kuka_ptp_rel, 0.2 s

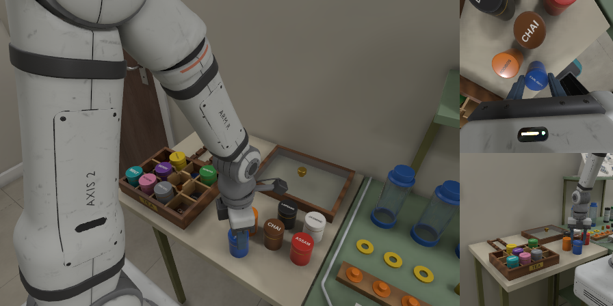R joints 4 14 144 0 23 37, 365 -22 64, -1 0 -100, -67 -74 0, 48. Torso joints 524. Base. Camera 53 -271 627, 60 50 -63, 61 -79 -5

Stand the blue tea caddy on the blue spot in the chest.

PTP_REL {A1 -0.02, A2 -0.25, A3 -0.03, A4 0.00, A5 0.26, A6 0.03}
GRIP(43.3)
